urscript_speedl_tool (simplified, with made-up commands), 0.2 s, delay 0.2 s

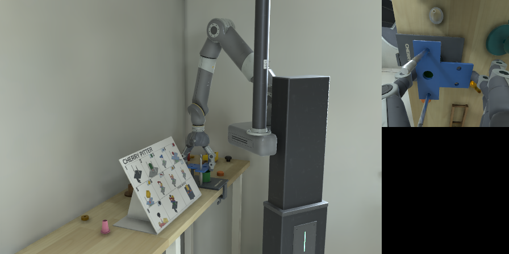R 33 564 1871, 0 100 0, -92 0 40, 108, tips 0 -69 176, 30 101 174, 0 62 178, -30 96 176. Base. Camera 654, 0 19 98, 100 0 0

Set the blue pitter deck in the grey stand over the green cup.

speedl(in_tool([0.000, 0.000, 0.000, 0.00, 0.00, 0.00]), a=5)
rq_move(100)
set_thumb([0.000, -0.057, -0.002])
set_index([0.000, -0.012, 0.012])
set_middle([0.000, 0.078, 0.011])
set_ring([0.000, 0.000, 0.000])
set_base([0.000, 0.000, 0.00])
